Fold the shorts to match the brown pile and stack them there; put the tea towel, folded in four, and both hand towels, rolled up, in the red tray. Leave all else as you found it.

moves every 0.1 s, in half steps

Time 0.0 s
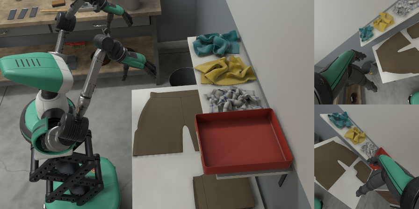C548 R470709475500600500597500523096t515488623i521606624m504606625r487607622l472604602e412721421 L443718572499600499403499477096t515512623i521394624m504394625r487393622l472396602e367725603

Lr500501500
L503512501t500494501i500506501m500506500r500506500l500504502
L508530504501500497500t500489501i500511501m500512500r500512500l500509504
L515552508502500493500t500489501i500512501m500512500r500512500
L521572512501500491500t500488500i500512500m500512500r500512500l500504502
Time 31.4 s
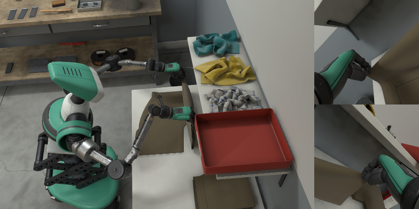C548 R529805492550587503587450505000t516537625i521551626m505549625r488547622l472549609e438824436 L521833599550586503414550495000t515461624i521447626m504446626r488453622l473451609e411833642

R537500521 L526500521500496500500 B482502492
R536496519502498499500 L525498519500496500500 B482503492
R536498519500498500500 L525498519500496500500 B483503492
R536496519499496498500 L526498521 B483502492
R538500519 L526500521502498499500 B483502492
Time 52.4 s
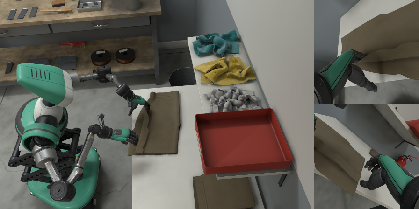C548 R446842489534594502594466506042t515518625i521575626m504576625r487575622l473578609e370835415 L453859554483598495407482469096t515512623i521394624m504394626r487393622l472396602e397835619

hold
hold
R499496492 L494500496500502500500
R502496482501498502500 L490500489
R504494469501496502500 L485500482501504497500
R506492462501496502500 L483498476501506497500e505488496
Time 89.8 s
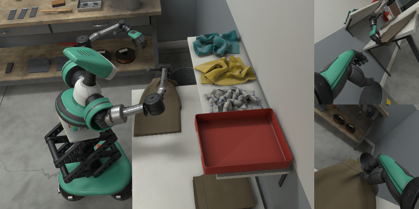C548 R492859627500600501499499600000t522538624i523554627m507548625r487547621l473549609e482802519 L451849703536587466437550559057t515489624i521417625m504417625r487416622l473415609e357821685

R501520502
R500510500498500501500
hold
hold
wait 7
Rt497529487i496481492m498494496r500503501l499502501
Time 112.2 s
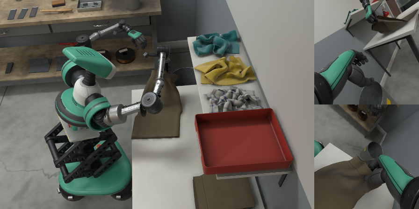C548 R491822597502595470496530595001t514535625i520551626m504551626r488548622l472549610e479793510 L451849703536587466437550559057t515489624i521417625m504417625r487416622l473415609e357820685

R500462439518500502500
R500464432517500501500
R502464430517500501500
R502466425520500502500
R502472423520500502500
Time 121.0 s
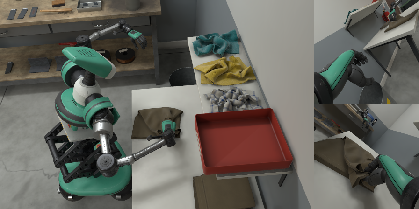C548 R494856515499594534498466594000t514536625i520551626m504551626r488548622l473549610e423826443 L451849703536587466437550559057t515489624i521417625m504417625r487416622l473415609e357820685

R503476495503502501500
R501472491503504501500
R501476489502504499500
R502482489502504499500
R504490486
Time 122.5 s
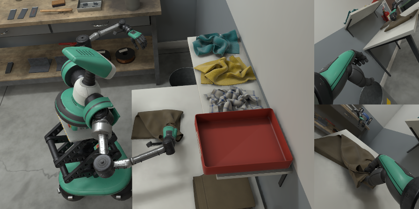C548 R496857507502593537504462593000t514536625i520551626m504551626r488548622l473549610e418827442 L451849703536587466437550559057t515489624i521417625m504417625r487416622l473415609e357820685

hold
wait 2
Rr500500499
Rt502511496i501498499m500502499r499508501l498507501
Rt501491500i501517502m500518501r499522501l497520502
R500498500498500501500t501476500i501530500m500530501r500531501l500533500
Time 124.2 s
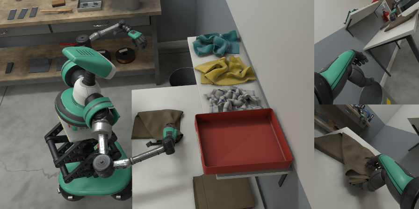C548 R496857504502595533505467594057t515511624i521583625m504583625r487584622l472586609e418826442 L451849703536587466437550559057t515489624i521417625m504417625r487416622l473415609e357820685

R501496478494504500500e494508500
R502498474494504502500e494508500
R500498470494504502500e491500499
R501496466494504500500
R500496464494504500500
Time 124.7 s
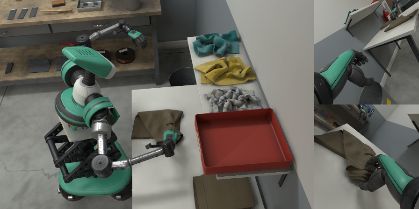C548 R497856496503596527509473596057t515511624i521583625m504583625r487584622l472586609e416826442 L451849703536587466437550559057t515489624i521417625m504417625r487416622l473415609e357820685

R500496464
R501494466494504502500
R501492466492508501500
R501482466492516501500
R499468465492522503500
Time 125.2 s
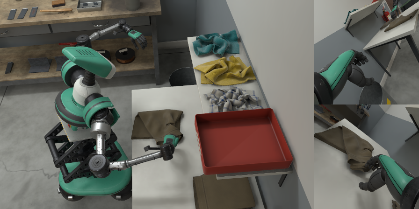C548 R497853486504598521518478596057t515511624i521583625m504583625r487584622l472586609e414825441 L451849703536587466437550559057t515489624i521417625m504417625r487416622l473415609e357820685

R498456463491526503500
R499448465491526503500
R498452469490520501500
R499464477494514500500
R498480488496508501500
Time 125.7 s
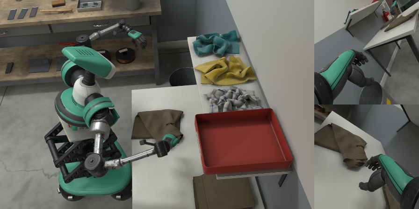C548 R497842478506599513536486592057t515511624i521583625m504583625r487584622l472586609e410823441 L451849703536587466437550559057t515489624i521417625m504417625r487416622l473415609e357820685

hold
hold
hold
R502500499502498499500
R506502500506498498500
R511504502509496497500
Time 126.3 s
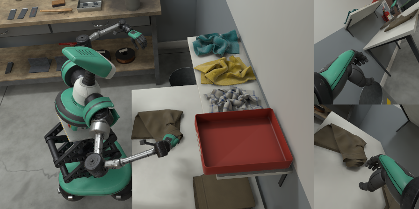C548 R497842478506599514536485592057t515511624i521583625m504583625r487584622l472586609e410823441 L451849703536587466437550559057t515489624i521417625m504417625r487416622l473415609e357820685

R516506505517492494500
R520510508521488495500
R522512509523488494500
R520514510523488492500
R518516511523490492500
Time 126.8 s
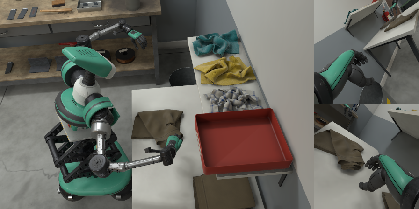C548 R502844480508595531527468591057t515511624i521583625m504583625r487584622l472586609e415826442 L451849703536587466437550559057t515489624i521417625m504417625r487416622l473415609e357820685

R519516513525490494500
R518518515525488494500
R516520516523488492500
R514520516523488494500
R513520519523488494500e523516507
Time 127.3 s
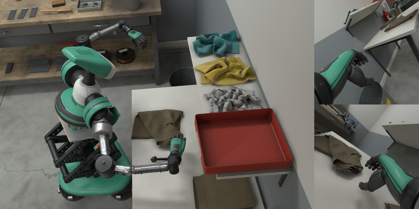C548 R507849485509585553515447583057t515511624i521583625m504583625r487584622l472586609e421829443 L451849703536587466437550559057t515489624i521417625m504417625r487416622l473415609e357820685

R511528521522490497500e526524508
R512532523520490497500e529524509
R511530526520488497500e533518510
R509526527520488497500
R505518528516492499500
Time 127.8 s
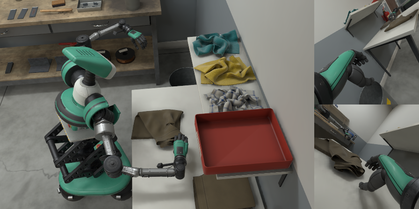C548 R510856493504570571504429570057t515511624i521583625m504583625r487584622l472586609e429833445 L451849703536587466437550559057t515489624i521417625m504417625r487416622l473415609e357820685

R503508528510494499500e513512506
R501504529
R501502529
R500502530t500498500
R500502530
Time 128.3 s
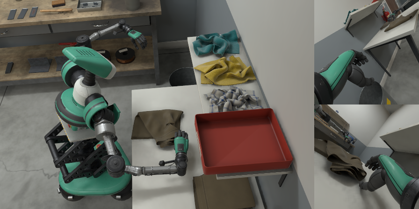C548 R511857500502567574501426567055t515512624i521583625m504583625r487584622l472586609e431835446 L451849703536587466437550559057t515489624i521417625m504417625r487416622l473415609e357820685

R500502532t500497500
R500502532
R500500532t500496500
R500500530
R500502525t500496500
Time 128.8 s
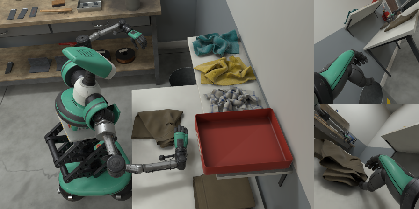C548 R511857509502567574501426567056t515512624i521583625m504583625r487584622l472586609e431835446 L451849703536587466437550559057t515489624i521417625m504417625r487416622l473415609e357820685

R498502518t500496500
R499502509
hold
Rt500496500
hold
Rt500501500i500497500m500497500r500497500l501496500
Rt500505500i500495500m500495500r500495500l501494500
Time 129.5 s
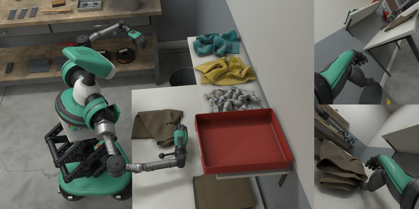C548 R510857511502567574501426567056t515511624i521582625m504582625r487583622l472585609e432834446 L451849703536587466437550559057t515489624i521417625m504417625r487416622l473415609e357820685

Ri500495500r500495500l500494500
Rt500505500i500495500m500495500r500495500l500494500
Rt500504500i500495500m500495500r500495500l500494500
Rt500504500i500495500m500495500r500495500l500494500
Rt500504500i500495500m500495500r500495500l500494500
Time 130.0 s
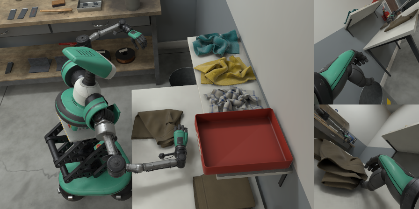C548 R510857511502567574502426567042t515517624i521574625m504574625r487575622l473575609e432835446 L451849703536587466437550559057t515489624i521417625m504417625r487416622l473415609e357820685

Rt500504500i500495500m500495500r500495500l500495500
Rt500504500i500495500m500495500r500495500l500495500
Rt500504500i500495500m500495500r500495500l500495500
Rt500504500i500495500m500495500r500495500l500495500
Rt500505500i500495500m500495500r500495500l500495500
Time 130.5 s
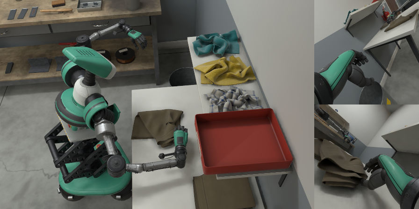C548 R510857511502567574502426567029t515522624i521567625m504566625r487567622l473567609e432835446 L451849703536587466437550559057t515489624i521417625m504417625r487416622l473415609e357820685

Rt500505500i500495500m500495500r500494500l500495500
Rt500505500i500494500m500495500r500494500l500496500
Rt500505500i500494500m500495500r500494500l500496500
Rt500505500i500494500m500495500r500494500l500496500
Rt500505500i500494500m500495500r500494500l500496500
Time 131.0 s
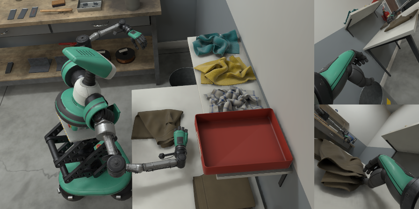C548 R510857511502567574502426567016t515528624i521559626m504560625r487559622l472560609e432835446 L451849703536587466437550559057t515489624i521417625m504417625r487416622l473415609e357820685

Rt500505500i500494500m500495500r500494500l500495500
Rt500506500i500494500m500495500r500494500l500495500
Rt500506500i500493499m500495500r500494500l500495500
Rt500506500i500493498m500495500r500494500l500495500
Rt500506500m500495500l500495500
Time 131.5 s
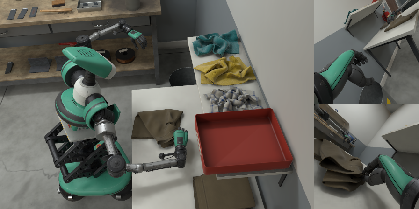C548 R510857511502567574502426567001t515535625i521551626m504552626r487549622l472552609e431835446 L451849703536587466437550559057t515489624i521417625m504417625r487416622l473415609e357820685

Rt500508499m500495499
Rt501508498m500498499
Rt501514496i499492497m500496498
Rt502519493i498489496m501495497
Rt502519493
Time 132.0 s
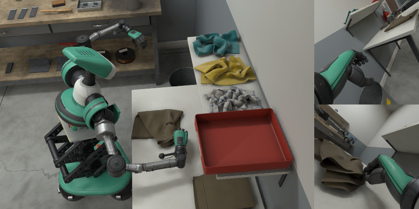C548 R510857511502567574502426567000t515537625i521551626m503550626r487547622l472549609e431835446 L451849703536587466437550559057t515489624i521417625m504417625r487416622l473415609e357820685

R500500500i499489495
R500502500
hold
R500502500i498489496
hold
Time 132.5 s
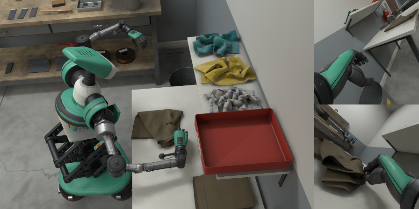C548 R510858511502567574502426567000t514538625i522551626m504550626r487547622l472549609e432835446 L451849703536587466437550559057t515489624i521417625m504417625r487416622l473415609e357820685

R500502500
hold
R498502501e496508501
hold
R500502500
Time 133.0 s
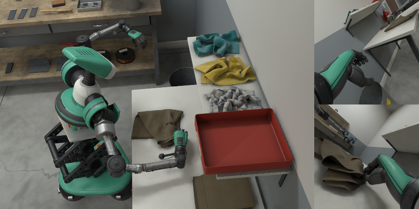C548 R510858511502567574502426567000t514537625i521550626m504550626r487547622l472549609e431836446 L451849703536587466437550559057t515489624i521417625m504417625r487416622l473415609e357820685

hold
R500502500
hold
hold
R500502500
hold
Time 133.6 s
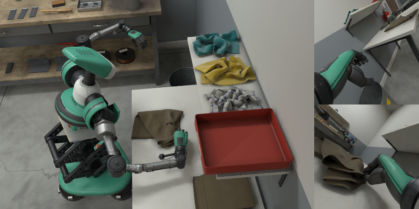C548 R510859511502567574502426567000t514537625i521550626m504550626r487547622l472549609e432835446 L451849703536587466437550559057t515489624i521417625m504417625r487416622l473415609e357820685

hold
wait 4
R501496496500502500500
R502492493
R502490489500504500500
R504488486500506500500
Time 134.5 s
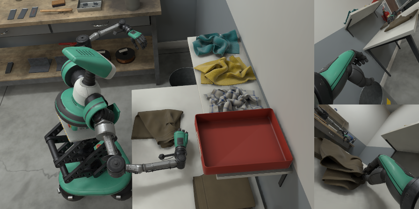C548 R511858510503567574503426567000t514537625i521550626m504550626r487547622l472549609e431836446 L451849703536587466437550559057t515489624i521417625m504417625r487416622l473415609e357820685

R504488486500506500500
R504490486500506500500
R505494484500508500500
R505494484502508499500
R506496485500506500500
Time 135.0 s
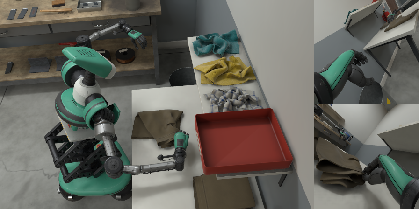C548 R512856506508567574507426567000t514537625i521550626m504550626r487547622l472549609e428837446 L451849703536587466437550559057t515489624i521417625m504417625r487416622l473415609e357820685

R506500485500508500500
R505502484500508500500
R505502484500508500500
R506502485500508500500
R506504485500508500500
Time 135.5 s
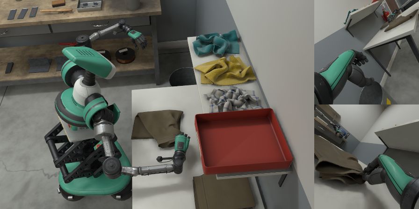C548 R514856502513567573511426566000t514537625i521550626m504550626r487547622l472549609e426838445 L451849703536587466437550559057t515489624i521417625m504417625r487416622l473415609e357820685

R507508483500510500500
R507510483500508500500
R504508486500506500500
R503504490500504500500
hold
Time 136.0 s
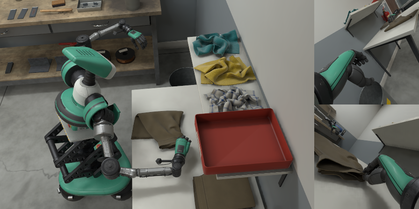C548 R516858498518567572516426565000t514537625i521550626m504550626r487547622l472549609e424839445 L451849703536587466437550559057t515489624i521417625m504417625r487416622l473415609e357820685

R500500500500502500500
R500500500
hold
Rt502517494
Rt502509497i500497499m500502500r499507501l498506501
R500498500498500501500t501493499i500513501m500511500r499518501l498515502
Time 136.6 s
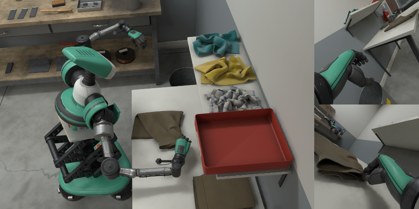C548 R516858498519567572517426565000t514537625i521551626m504550626r487548622l472550609e424839445 L451849703536587466437550559057t515489624i521417625m504417625r487416622l473415609e357820685

Rt501482499i500523500m500522501r500525500l500527500
R499496498498500501500t500480500i499519499m500518500r500517499
Ri500516498m500512499r501508499l502513499
R499496498497500499500t500495500i500507499m500507499r501506499l501505499
R499496498
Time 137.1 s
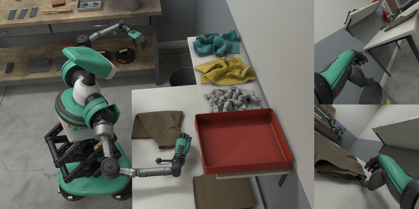C548 R516858498519568571517427566040t515518624i521574625m504572625r487571622l472577610e424838445 L451849703536587466437550559057t515489624i521417625m504417625r487416622l473415609e357820685

R499496498498500501500
R499496498496500501500
R501496496496500501500
R498496488496502501500
R495494480496504501500
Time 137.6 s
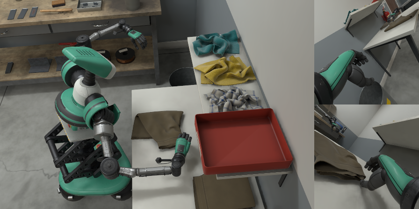C548 R516857496519570569518429568041t515519624i521575625m504575625r488575621l472578609e423837445 L451849703536587466437550559057t515489624i521417625m504417625r487416622l473415609e357820685

R493494473496504501500
R493496467496504501500e488514502
R492496465496504501500e487522504
R490494463496504501500e486514503
R488494466496504501500
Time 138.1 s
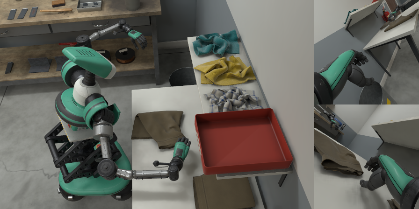C548 R514856487521573565521432570041t515519624i521575625m504575625r488575621l472578609e420840445 L451849703536587466437550559057t515489624i521417625m504417625r487416622l473415609e357820685

R490494470494506502500
R492490475489508506500
R491484480484512510500
R489480480480514511500
R488474483480516511500
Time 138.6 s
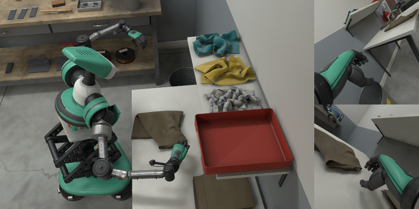C548 R512853480521581554532442575041t515519624i521575625m504575625r488575621l472578609e415837444 L451849703536587466437550559057t515489624i521417625m504417625r487416622l473415609e357820685

R489470485480516511500
R489466485480514511500
R489464485479514511500
R487462486479514511500
R485458488480516509500
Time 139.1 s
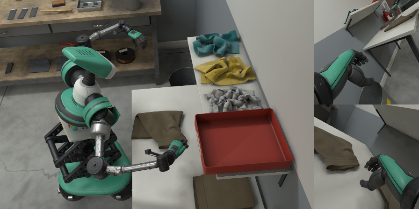C548 R508845476519592535548461578041t515519624i521575625m504575625r488575621l472578609e410830442 L451849703536587466437550559057t515489624i521417625m504417625r487416622l473415609e357820685

R486456490480514509500
R489464493484512510500
R494474496489508506500
R497486497494504502500
hold
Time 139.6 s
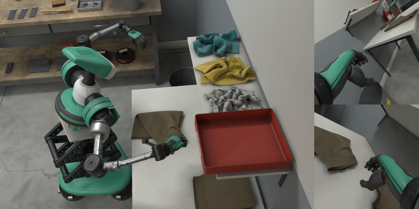C548 R506837473516596521557474578041t515519624i521575625m504575625r488575621l472578609e409825441 L451849703536587466437550559057t515489624i521417625m504417625r487416622l473415609e357820685

hold
hold
R499498517499498503500t500494500i500505500m500506500r500506500l500505500 L504494486501494502500t500502500i500498500m500499500r500499500l500498500
R501498535497496503500t500491500i500509500m500510500r500510500l501507500 L509488471501488504500e468504500
R502496556496494501500 L516480454504480507500
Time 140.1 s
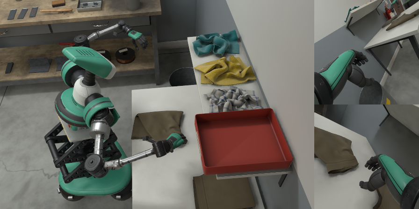C548 R506837477514597520557475579051t515514624i521580625m504580625r488580621l472582609e410825441 L452848700536588468433548557059t515490624i521416625m504416625r487416622l473413609e354820685

R505496572495494504500t500495500 L521478442505474509500m500499500
R507494578495492504500l500502500 L522472435505472509500
R507496578495492504500l499502500 L524476433505472509500
R509496577494492502500 L525478430505474509500
R512498578494492502500l500501500 L525480430505474509500
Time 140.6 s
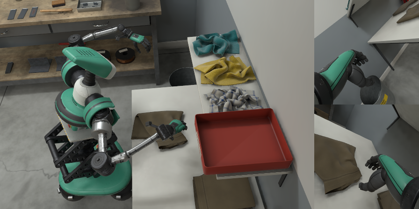C548 R508836499510598515551482584060t515509624i521584625m504585625r488585621l472586609e418821442 L459843682533593482416538538060t515491624i521415625m504415625r487415622l473413609e344818684

R512498578495492504500 L525482430505472509500
R513498576495494504500 L525484430505472509500
R514498573496494501500 L527486430505472509500
R514498573494492502500 L528488427503472509500e530476502
R514498573495492504500 L528492427501472510500
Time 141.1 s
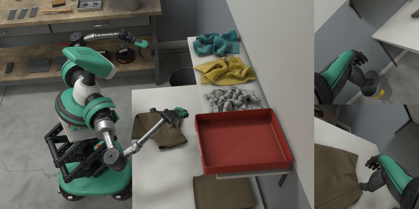C548 R511836519506599510545489588060t515509624i521584625m504585625r488585621l473587609e433818445 L466839663527596494405528517060t515491624i521415625m504415625r487415622l473413609e348814684

R516498573497494503500 L528494427501472508500
R518502572497494505500 L530500426499472509500
R520502571497494505500 L532498426495472510500
R522502571497494505500 L532498426493472511500e576468489
R524502570497496505500 L529498425492472509500
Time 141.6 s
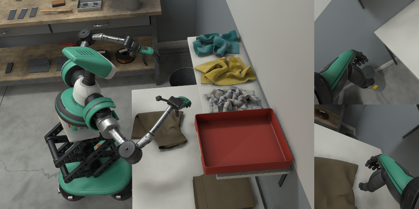C548 R515836537500600507541493591060t515509624i521584625m504585625r488585621l473587609e451816454 L474839646519598497402519494060t515491624i521415625m504415625r487415622l473413609e365807683

R524504570497496505500 L529498423492472509500
R526506569497494505500 L531500422492472509500
R529506568497494503500 L533500421492472509500e588470462
R529508566497496503500 L534502419493474511500e588468453
R531508566497496505500e548492560 L532502420493474511500e588472447
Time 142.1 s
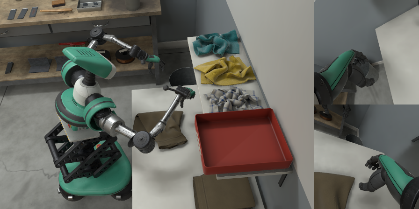C548 R523838557494600504537499593060t515509624i521584625m504585625r488585621l473587609e467817468 L483840623510599494406508465060t515491624i521415625m504415625r487415622l473413609e388799674

R533508565497494505500 L534500419492474509500e581478441
R533506565497494503500 L533500417492472509500e582482430
R532510563497496503500 L532504420493474511500e576486426
R528508552497496503500 L526502434494480508500e557488436
R520508535499498503500 L518504454496484506500
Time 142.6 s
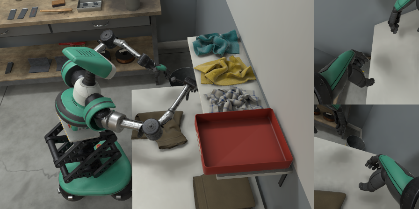C548 R531841573489599500532504595060t515509624i521584625m504585625r488585621l473587609e478815487 L492841603503599490417497445060t515491624i521415625m504415625r487415622l473413609e409795657

R511502520 L509500476
hold
hold
R499498498500500500500
hold
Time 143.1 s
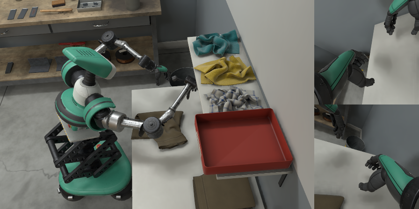C548 R532841574489599500533503594060t515509624i521584625m504585625r488585621l473587609e479815489 L492840601503599490418497443060t515491624i521415625m504415625r487415622l473413609e411795654

hold
hold
B498497502
B495493506
B491488511
B488483515
